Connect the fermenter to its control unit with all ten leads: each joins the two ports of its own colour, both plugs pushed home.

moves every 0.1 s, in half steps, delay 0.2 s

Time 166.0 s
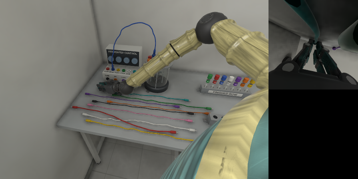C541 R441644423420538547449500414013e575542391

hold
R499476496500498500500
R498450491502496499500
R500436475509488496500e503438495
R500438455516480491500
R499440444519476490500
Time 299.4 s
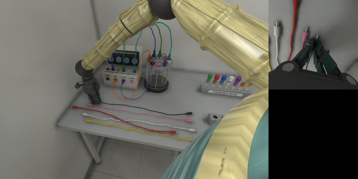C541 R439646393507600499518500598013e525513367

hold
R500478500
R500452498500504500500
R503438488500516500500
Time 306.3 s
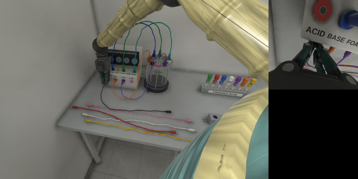C541 R450630423499600493598500481012e528505366

hold
R500498498
hold
R502496500
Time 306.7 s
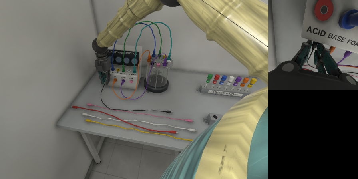C541 R450630423499600493598500481027e528505366

R499476496
R497450493
R498430491e515456489
R500420492e518452486
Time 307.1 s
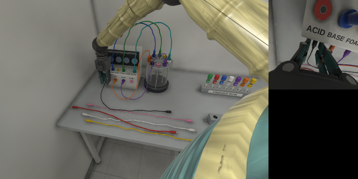C541 R450628423499600493598500482027e528503365

R500408492e517444479
R496398489e516440475
R497392487e517440473
R502394484499500498500e517444473
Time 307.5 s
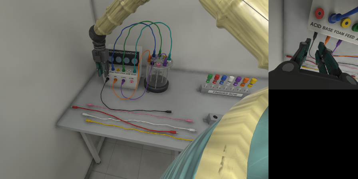C541 R450611421499600493598500482027e532492362

R510400476497494493500e517446471
R519408461494488488500
R533432444491482484500
R546458433489476477500
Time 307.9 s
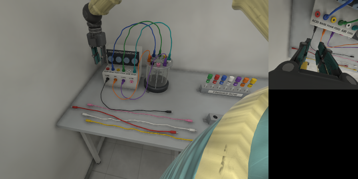C541 R451588417501600493599498483027e536478355

R551486430489472475500
R553502430489472475500e501476478
R555512429489472477500e502480482
R558516427489470477500e501478480
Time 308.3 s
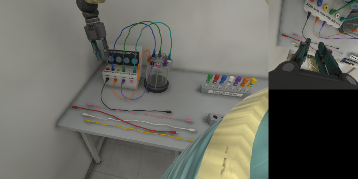C541 R460577403517598488599483501026e538468348

R558516425491468477500e500476475
R559518423490468479500
R562520420490468483500
R566522419489468487500
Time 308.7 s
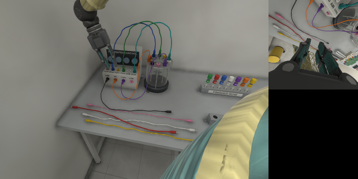C541 R472580388535593487592468524027e539462343

R567524421488466489500e520476486
R567526425486466489500e520482492
R565530433486466489500e517488496
R563534439486466491500e516494502
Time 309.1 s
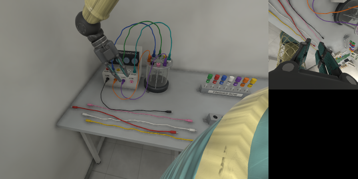C541 R486584370547588491579462548027e542456337

R563536449483466492500
R562538461483466492500
R559546475483468492500
R556552488483468492500
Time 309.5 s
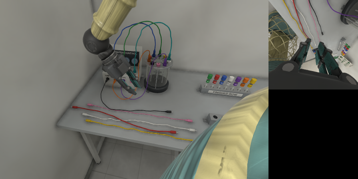C541 R500591357555583496561463570027e545454337

R554558508483468494500e510534545
R551564528482468496500
R546570548478472497500
R540574558476476497500
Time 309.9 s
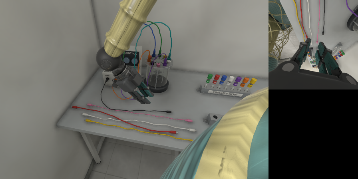C541 R513603355560580500539471587027e547459344

R536574566476478497500e524574573
R536572566476480497500e529576570
R532562557478484497500e525568559
R525550545482488498500
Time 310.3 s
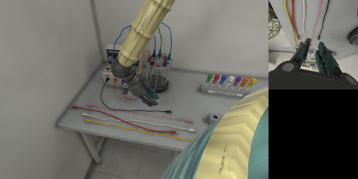C541 R522619367562578497521487597027e551473359

R513528525490492500500
hold
hold
hold
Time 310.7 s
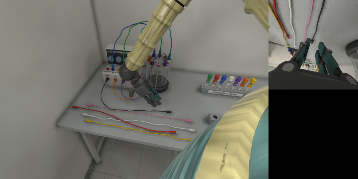C541 R528630377564576492511501599027e555485369

R519508496500498484504
R539516493499496469500
R545518492498496465500
R547516490498496463500e443544499
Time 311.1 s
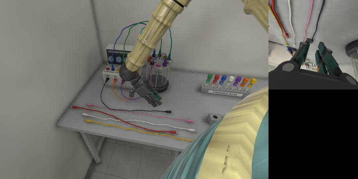C541 R530630377567573493511500599031e553486369

R550520489498496463500
R545522492498494465500
R534528494499496471500
R524534493499496477500
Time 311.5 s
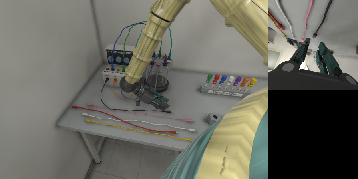C541 R540634375585552494508499600031e540495368

R513532497
R504526499e494530509
R500514498
R500506498500500500500
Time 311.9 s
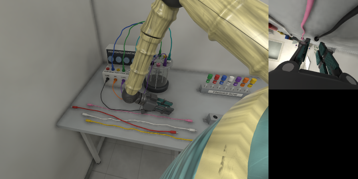C541 R546641373593537496505500600031e531506369

hold
hold
R500500500500500500470
hold
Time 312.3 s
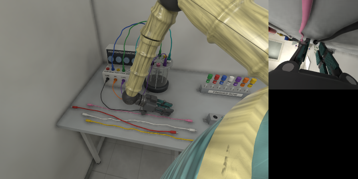C541 R546643373593537496505500600030e531508370

hold
R500500500
hold
hold
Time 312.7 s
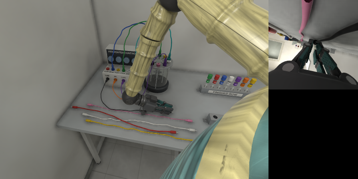C541 R546643373593537496505500600013e531508369

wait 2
R500474498501500502500
R497448493505500503500
R493432478515502508500e511422470
R487430460524504512500e509412459
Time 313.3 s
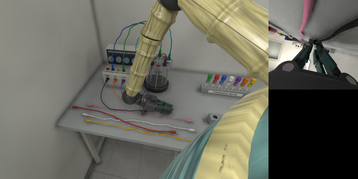C541 R546641373593537496505499600012e531506369

R483428451529508515500e506404448
R482430446531510515500e503404441
R482430446531510515500e502408437
R484430447532512514500e505412433
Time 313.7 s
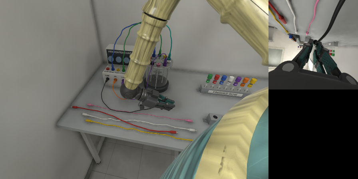C541 R543626366589546501508483598012e533487360

R483432451529518515500
R483434457527520515500
R483436467527522515500
R483438478527522517500e532432442
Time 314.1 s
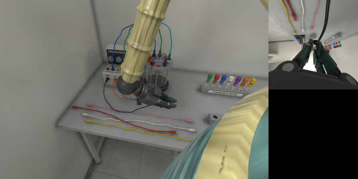C541 R540611354583555506519462590012e534467345

R484440490525522516500e541438448
R485444501525522516500e540444450
R485446511525522518500e539450454
R485448519525522518500e539454456
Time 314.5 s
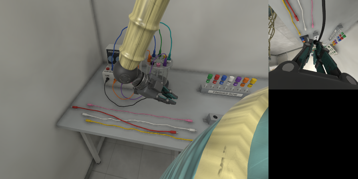C541 R536597349577564506538448576012e541452331

R485450527525522518500e538460460
R486452536525522518500e538466461
R486454544523522518500e536470467
R487456548522522519500e535474471
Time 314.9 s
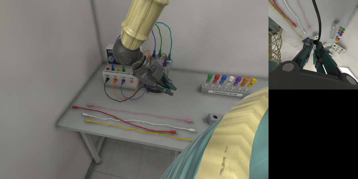C541 R533585353568573506557441558012e550441322

R487458555524522520500e534478475
R488458561524522520500
R489462565522520521500
R489462567522520521500
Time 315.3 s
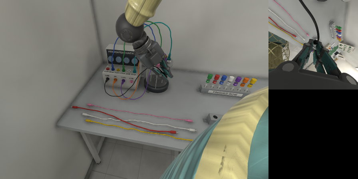C541 R530576364558581509574443536012e558436315

R489464567521520523500e532488495
R487464567521518525500e537490498
R489466565518518527500
R489468563518516527500
